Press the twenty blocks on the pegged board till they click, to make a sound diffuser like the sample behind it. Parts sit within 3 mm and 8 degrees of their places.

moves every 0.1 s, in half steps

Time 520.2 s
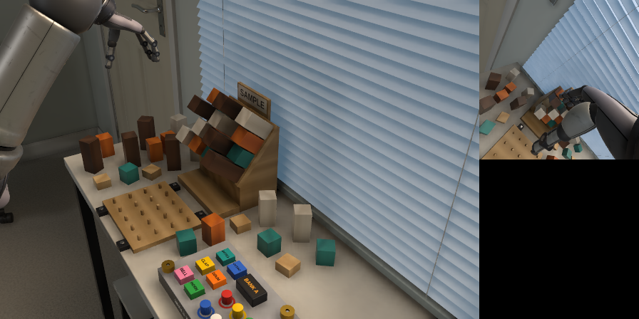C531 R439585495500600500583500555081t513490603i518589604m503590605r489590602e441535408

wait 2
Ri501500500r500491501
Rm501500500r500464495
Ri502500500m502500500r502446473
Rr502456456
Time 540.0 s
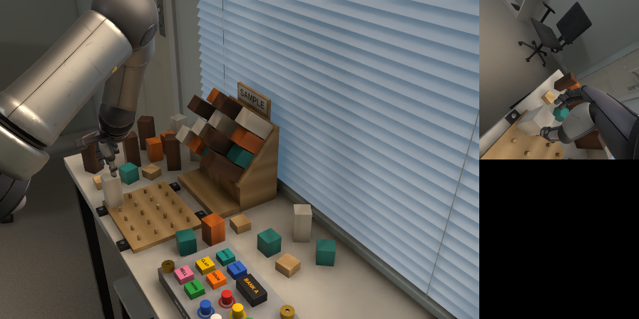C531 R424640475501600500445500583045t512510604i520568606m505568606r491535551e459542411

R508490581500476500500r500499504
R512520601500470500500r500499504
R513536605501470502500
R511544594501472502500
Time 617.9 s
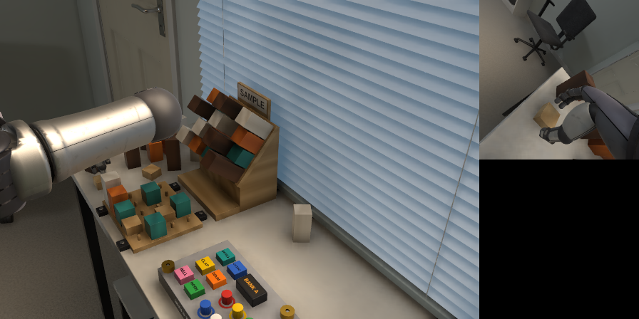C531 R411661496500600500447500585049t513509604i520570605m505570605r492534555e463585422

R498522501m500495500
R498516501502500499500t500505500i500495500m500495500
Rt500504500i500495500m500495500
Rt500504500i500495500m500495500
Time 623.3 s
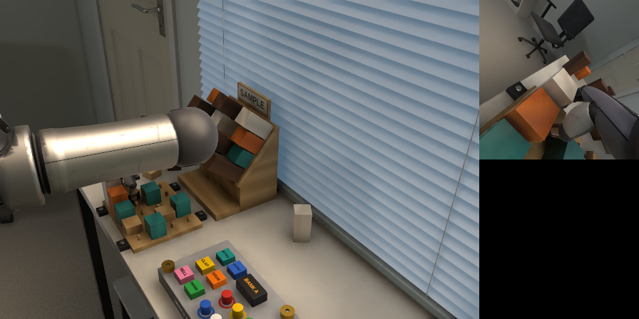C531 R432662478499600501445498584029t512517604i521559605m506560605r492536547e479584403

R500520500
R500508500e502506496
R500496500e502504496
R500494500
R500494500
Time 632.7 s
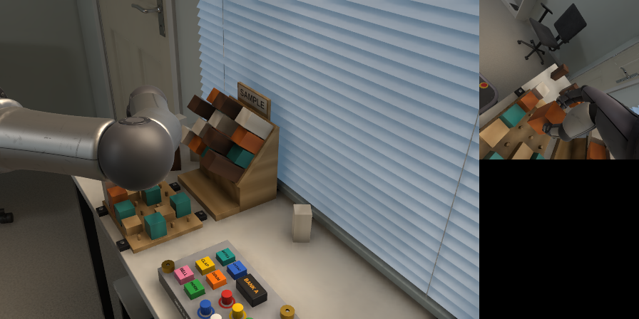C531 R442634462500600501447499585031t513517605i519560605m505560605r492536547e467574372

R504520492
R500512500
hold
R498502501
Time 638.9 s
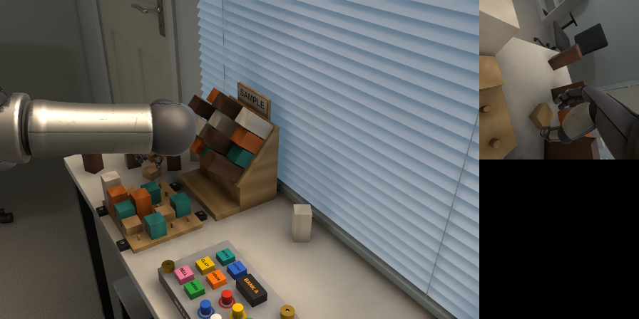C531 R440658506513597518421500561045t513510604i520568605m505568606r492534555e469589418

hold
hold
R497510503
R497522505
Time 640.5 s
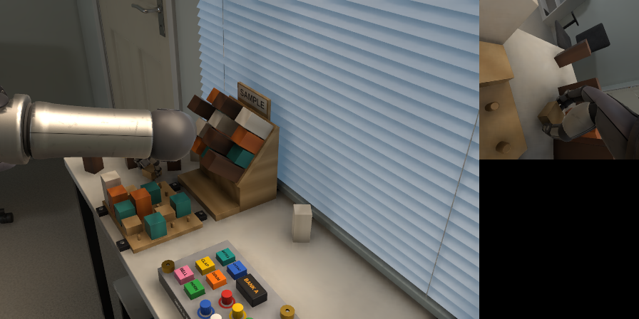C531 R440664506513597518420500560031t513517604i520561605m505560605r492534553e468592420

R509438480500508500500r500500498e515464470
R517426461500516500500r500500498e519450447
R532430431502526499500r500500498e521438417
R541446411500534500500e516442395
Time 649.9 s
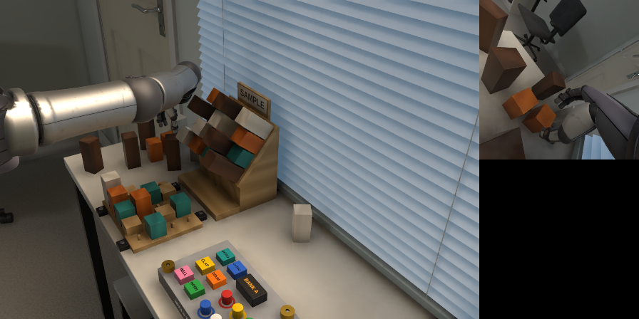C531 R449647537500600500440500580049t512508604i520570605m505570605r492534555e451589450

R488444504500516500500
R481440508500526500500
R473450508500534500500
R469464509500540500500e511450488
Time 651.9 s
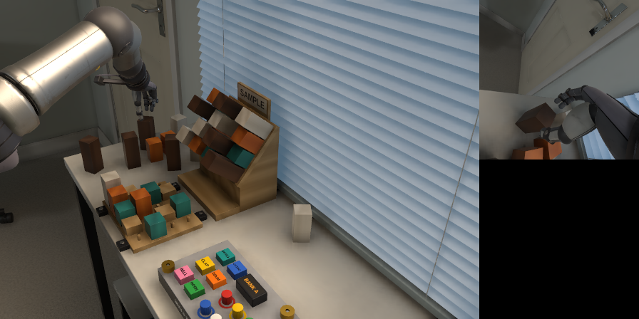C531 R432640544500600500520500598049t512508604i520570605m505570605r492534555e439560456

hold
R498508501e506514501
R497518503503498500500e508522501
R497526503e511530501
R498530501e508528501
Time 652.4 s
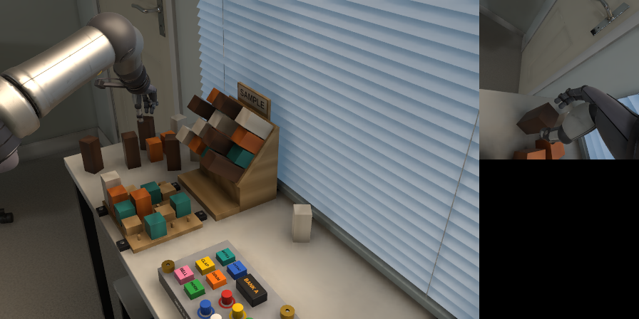C531 R432643545500600501519499598049t512508604i520570605m505570605r492534555e441563456

R498528501500500500500e505528503
R497524500t500505500i500496500m500496500e502524506
R497518500i500495500m500495500
R499512498t500505500i500495500m500495500
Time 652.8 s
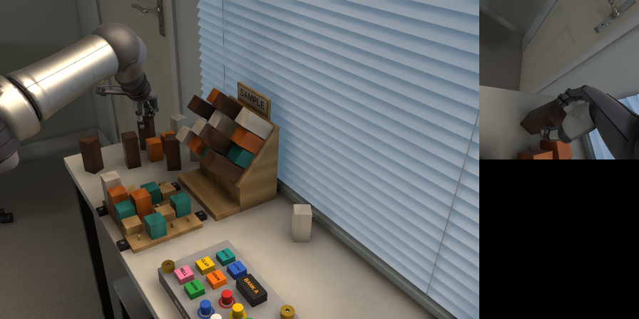C531 R432647545500600500519500598043t512511604i520567605m505567605r492534555e441567457

Rt500504500i500495500m500495500
Rt500504500i500495500m500495500
Rt500504500i500495500m500495500
Rt500504500i500495500m500495500
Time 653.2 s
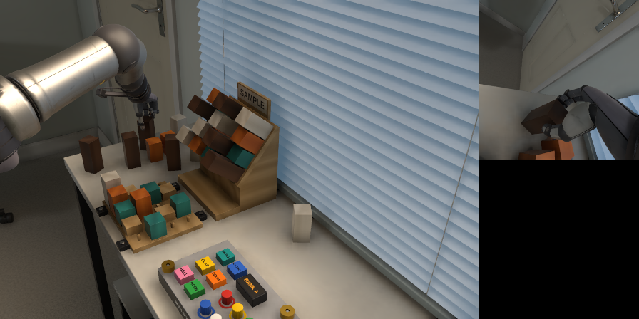C531 R432648545500600501519500598034t512515605i520562605m505562606r492534555e441568457

Rt500502500i500499500m500499500
R500496500t501508498i499497499m500497498r500500499
R499482498t501515497i499494499m500494498r500500497
R500462497t501516496i499493498m500493497
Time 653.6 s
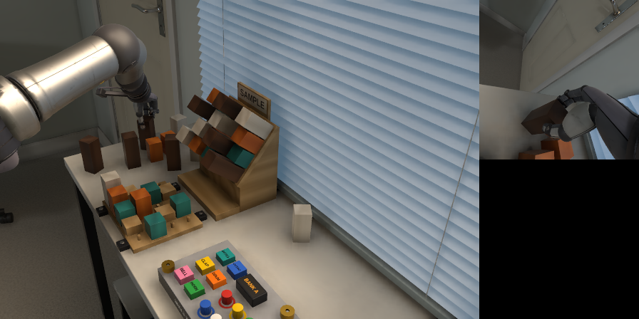C531 R432648545500600500519500598032t513516604i520561605m505561605r492534554e441567457

R499434493500498500500t501516497i499491498m500492498
R500414484500496500500m500491498r500500498
R502400468500494500500r500500498e528436455
R503396449500490500500r500500498e535430438
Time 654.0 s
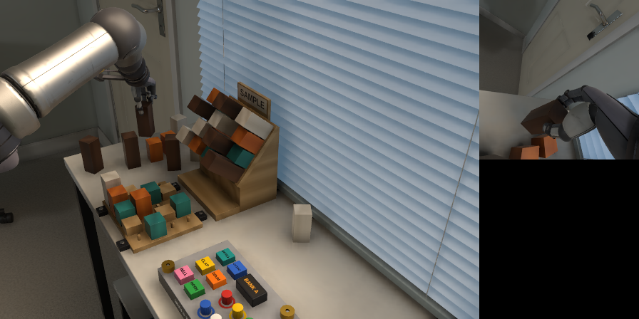C531 R432634542500600501517499599031t513517604i520560605m506560605r492534551e444558452

R507402425500484500500e544432421
R509416408500480500500r500500498e547438408
R510438394499478498500e550450396
R510456384499476498500
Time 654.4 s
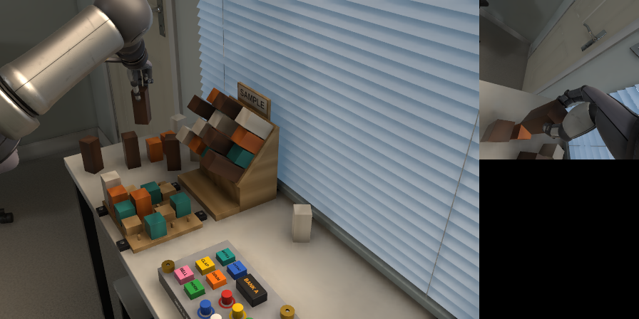C531 R434619527500600501506499600031t513516604i520560605m506560605r492534549e452546437

R512474378498476501500r500501498
R512488375498474501500
R512500375498474501500e543506381
R512508375499474498500e539520379
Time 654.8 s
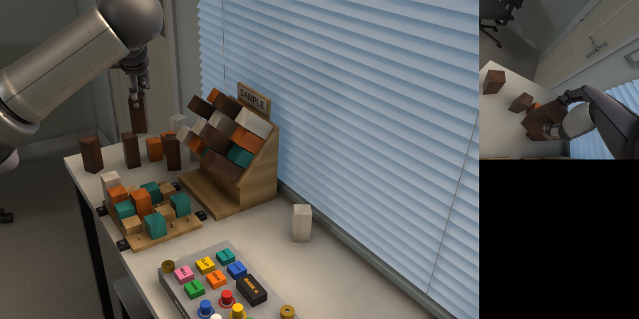C531 R437615505500600501491499600031t513516604i520560605m506560605r492535547e461543416

R512514375499474498500r500501499
R512518375497474500500
R511522376498474501500
R511524376498474501500
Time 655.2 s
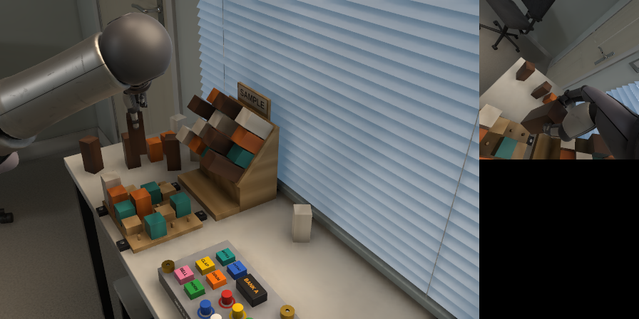C531 R440617485501600501477499597031t513516604i520560605m506560605r492536547e465549393

R512526378498474501500
R512526378497476500500e480576363
R512528378499476498500
R512530380499476498500
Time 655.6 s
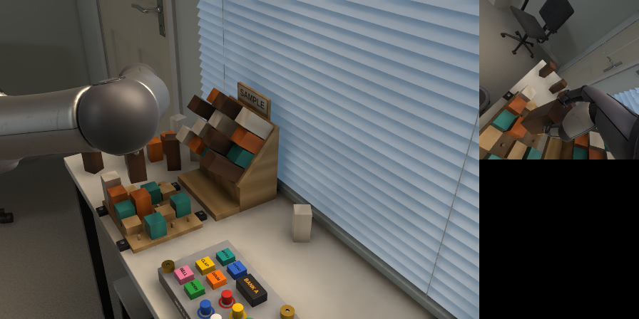C531 R443622461501600501461499592031t513516604i520560605m506560605r492536546e463562368

R509532390498476501500
R506534405498478501500
R505534429498484501500
R502534452497490500500
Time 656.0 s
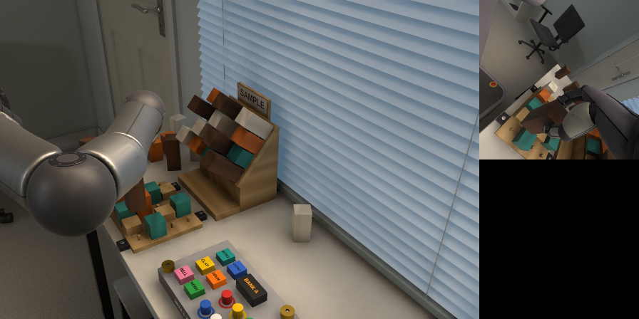C531 R445628443501600502449499586031t513516604i520560605m506560605r492536546e453575351

R502528473497494500500
R500520490
R500512497
hold
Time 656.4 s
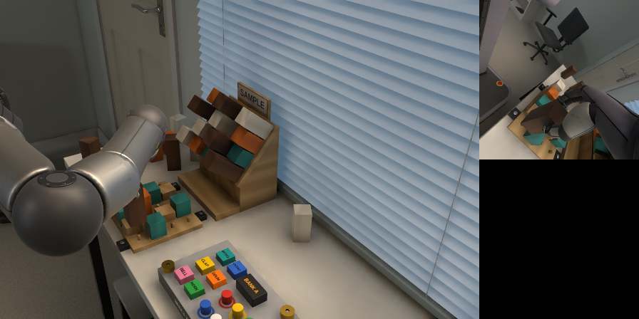C531 R445632439500600501447499585031t513516604i520560605m506560605r492536546e450578348

R500502503
R500500503
hold
hold
R498504504
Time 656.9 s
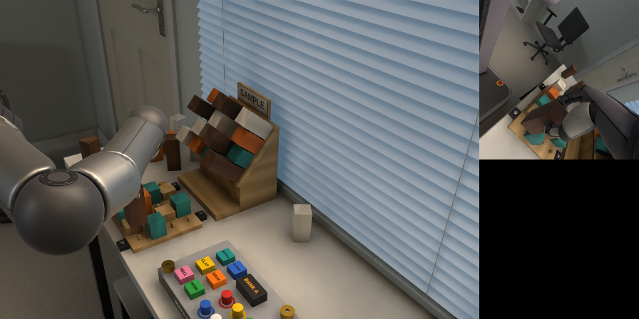C531 R445633439501600501447500585031t513516604i520560605m506560605r492536546e450578349

R498510504499502498500
R498524504
R498536504
R500540503
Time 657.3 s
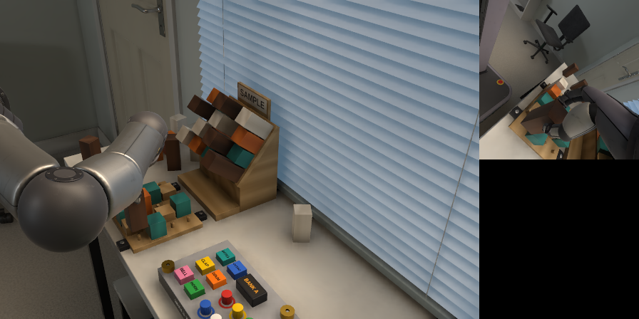C531 R445637440501600500447500585031t513516604i520560605m506560605r492536546e452577350

R498534501
R498522501
R498512501
R498508501i500493498m499492497
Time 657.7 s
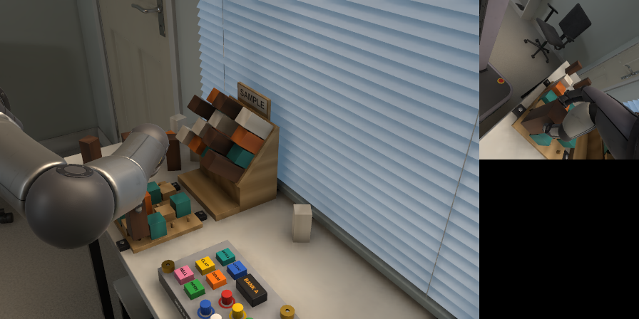C531 R445642440501600500447500585031t513516604i520560605m506560605r492536546e453577351

R498506501
R498506501
R498506501
R498506501
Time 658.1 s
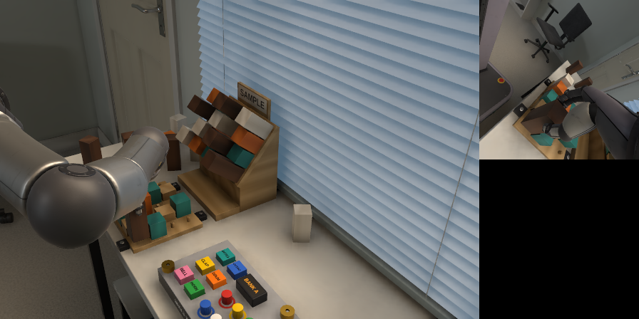C531 R445643440501600500447500585031t513516604i521560605m505560605r492536546e453577351

hold
hold
hold
R500504503t501520495i499491499m499491497r500500501
R500510503t503531489i498486497m499485494
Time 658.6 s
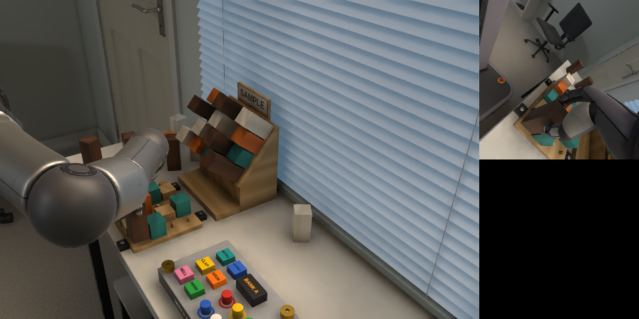C531 R445644440501600500447501585031t513516604i521560605m505560605r492536546e453577351

R498516501t504536486i498483495m499483493
R500520500t504536486i498482495m500482493
R500520500
R500522500500500500500
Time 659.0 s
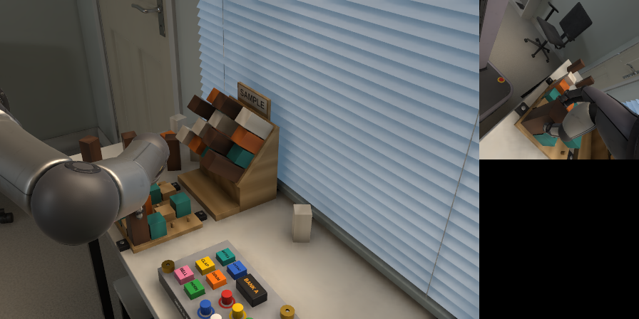C531 R445646440501600500447500585030t513517604i521560605m505560605r492536547e454577352

R500522500t504536485r500500499
R500518500i497481494
R500506500
R500494500
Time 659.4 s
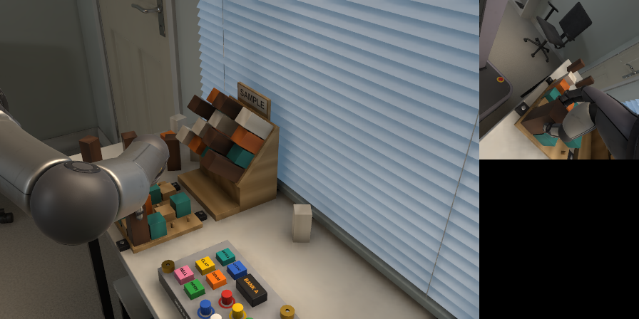C531 R445646440501600501448500585029t513517604i521559605m505559605r492536547e454577352

R500492500
R498492501
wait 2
R498496501t502528491i498486496m499486495
R498498501t501510498i499495499m500495499
Rt500499500i500501500m500501500
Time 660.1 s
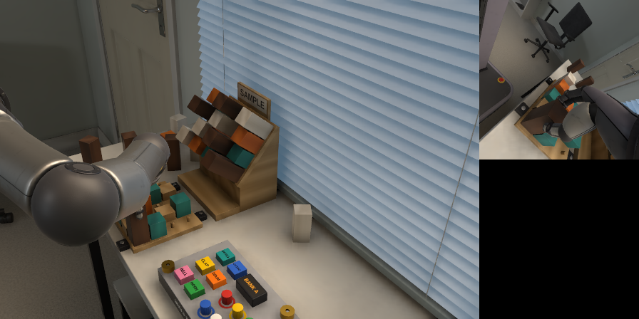C531 R445646440501600501447500585031t513517604i521560605m505560605r492536546e454577352

R498496501t500498500i500502500m500502500
R498482501t500497500i500503500m500503500
R500462500t500497500i500504500m500504500
R514442499500504500500t500494500i500506500m500506500r500499504
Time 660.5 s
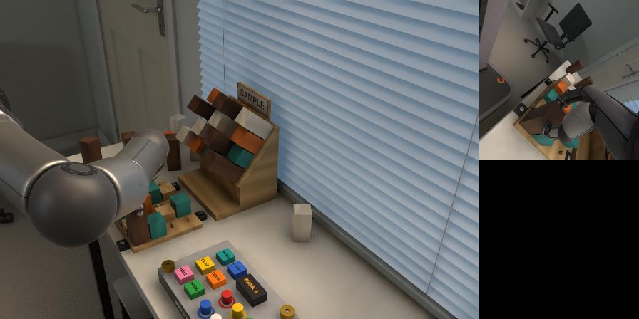C531 R445643440501600501447500585037t513513604i521563605m505563605r492536546e453577351

R534432498500506500500t500496500i500504500m500504500r500498506
R569450496498512501500t500496500i499505500m500505500r500498507
R600476497498518501500
R621498498500522500500r500500503
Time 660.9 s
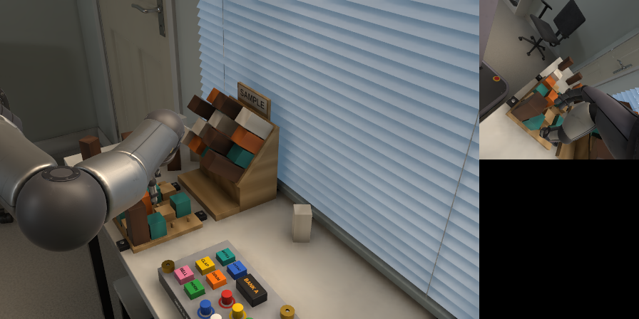C531 R456634439501600500453500588048t513509604i520569605m505569605r492534553e451577350

R627508501500524500500
R628514503500524500500
R627514505500524500500r500500501
R627514508500524500500e536488545
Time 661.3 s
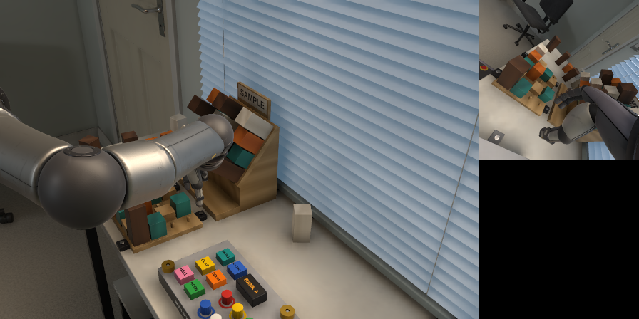C531 R479636440500600500467500594049t513508604i520570605m505570605r492534555e456573355

R626514510499524498500
R626516510499524498500
R627514511499524498500
R627514511502524499500
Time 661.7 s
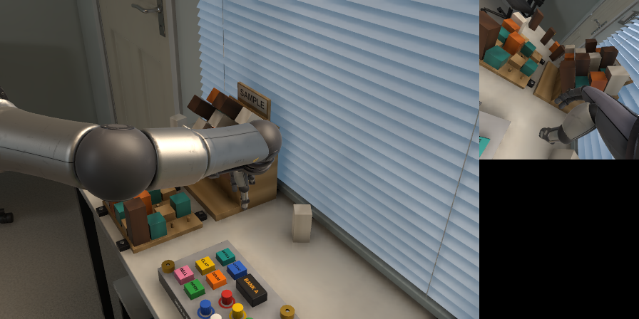C531 R502638441500600500481500598049t513508604i520570605m505570605r492534555e464571366

R625514512502524499500
R614514511500522497500
R600514510499520498500
R577512507499516498500
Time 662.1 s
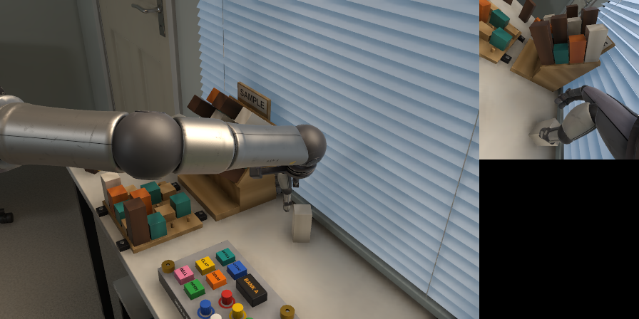C531 R523641444500600500495500600049t513508604i520570605m505570605r492534555e470574381

R558512505499512498500
R535510502
R517510502500504500500
R506506501
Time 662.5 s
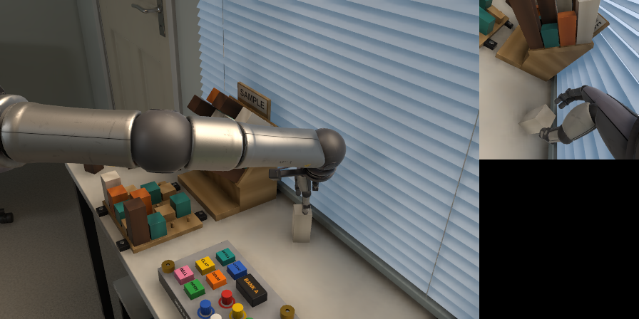C531 R532644444500600500500500600049t513508604i520570605m505570605r492534555e472578389

R500504500
hold
hold
hold
R497508503500500497500
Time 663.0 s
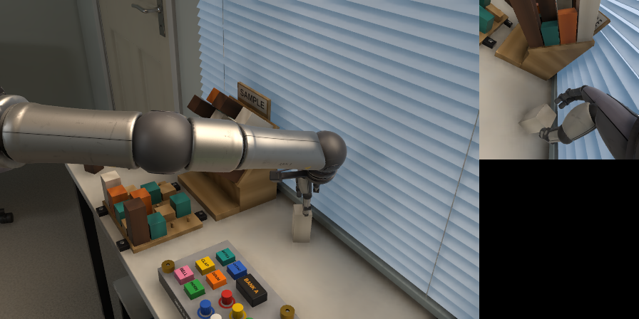C531 R532644444499600500501500600049t513508604i520570605m505570605r492534555e472579389

R495516504
R495526504
R497528503
R498528501
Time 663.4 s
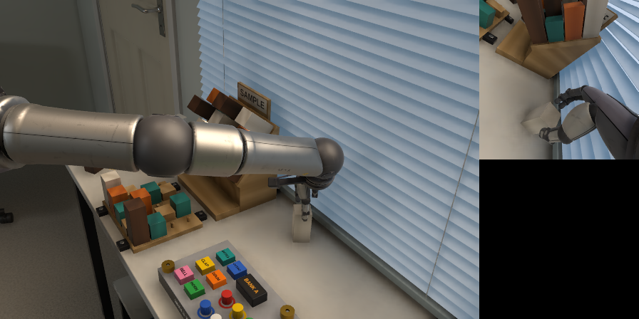C531 R532649445500600500501500600049t513508604i520570605m505570605r492534555e472581390

R498524501t500505500i500496500m500496500
R497516500i500495500m500495500
R497510500t500505500m500495500
Rt500504500i500495500m500495500
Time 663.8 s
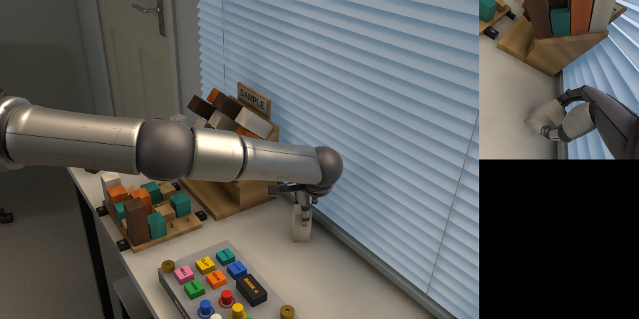C531 R532652445500600500501500600041t513512604i520566605m505566606r492534555e472583391

Rt500504500i500495500m500494500
R498498501t500504500i500495500m500495500
Rt500504500i500495500m500494500
Rt499500500i500499500m500499500
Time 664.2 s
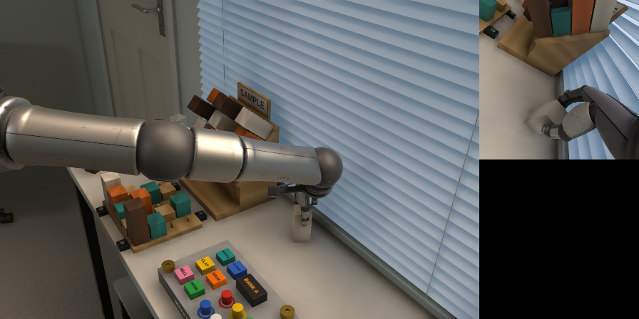C531 R532653445500600500501500600033t513515605i520561606m505560606r492534555e472583391

R497494500t500506499i500497499m500497499r500500499
R497480500t501513498i500495499m500495498r500500497
R496460501t502517496i499493498m500492497
R490432500
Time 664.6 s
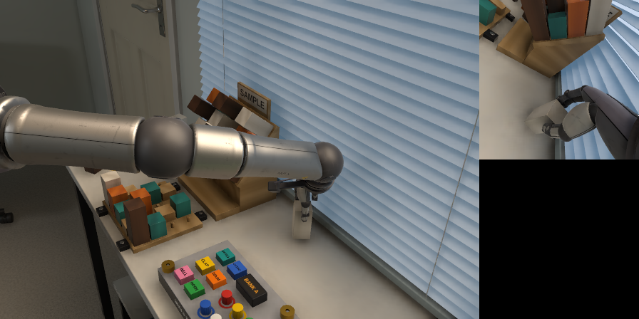C531 R532649445501600500501500600031t513516604i520560605m506560605r492534553e472581390

R479410499500498500500t501517496i499491498m499491497r500500498
R458398495500494500500r500500498e482442440
R434400494500488500500r500500498e475446428
R410416493500484500500e468456418
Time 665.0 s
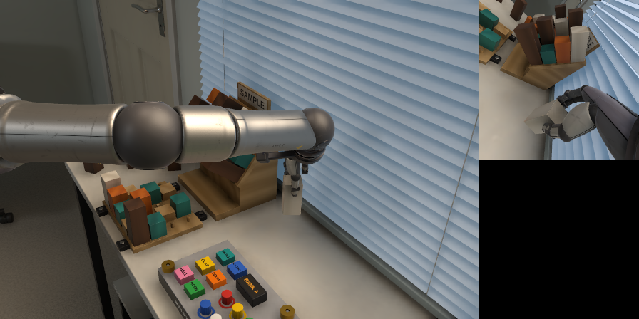C531 R524632444501600500496500600031t513516604i520560605m505560605r492534551e469571381

R391436492500482500500r500500498e462470415
R377462491500480500500
R372482490500478500500
R368496493501476502500r500501498
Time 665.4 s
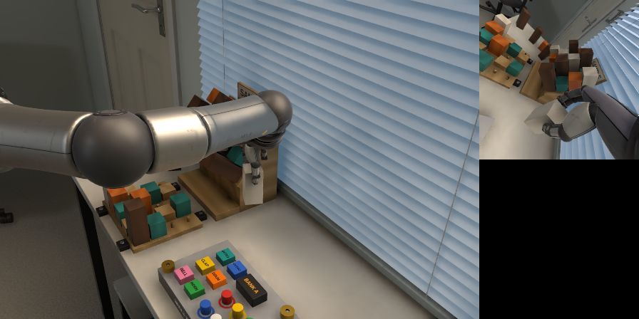C531 R502625442502600500484500599031t513516604i520560605m505560605r492534549e462567365

R368504495500476503500
R369508503500476503500
R369510510498476501500
R372510526500474500500r499501499
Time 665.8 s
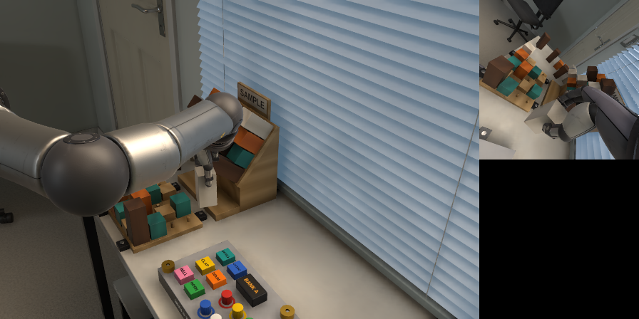C531 R479627442501600500469500595031t513516604i520560605m505560605r492535547e457570356

R379510541500474500500
R392510564501474502500
R406512581501476502500e541468567
R423512590501478502500e547462588
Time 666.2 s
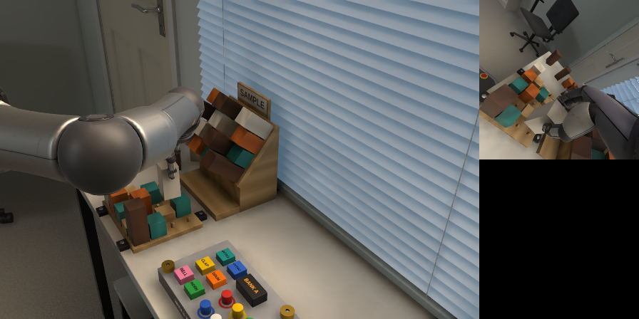C531 R460629453501600501455500589031t513516604i520560605m505560605r491536547e460567361

R438510586500482500500e543470589
R454508570500486500500
R466508553500490500500
R479510532
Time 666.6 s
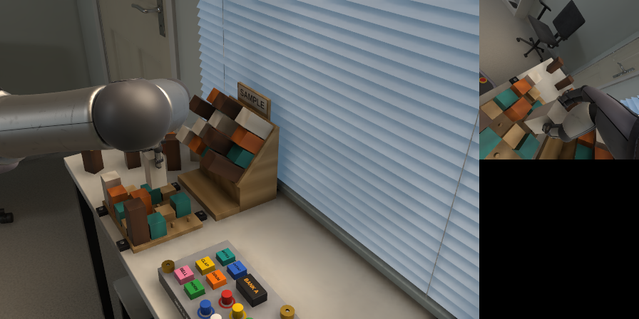C531 R452631465501600500447500585031t513516604i520560605m505560605r491536547e466562376

R491512515
hold
R498506501
hold
